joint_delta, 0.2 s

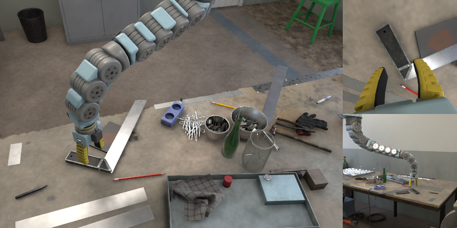R joints -8 20 27 2 25 -26 -109, 614 -350 64, 0 0 -100, -89 46 0, 60. Torso joints 342. Base. Camera 1242 -130 880, -71 5 -70, 1 100 6

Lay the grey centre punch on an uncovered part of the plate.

R491509506491482502534499 B500500500
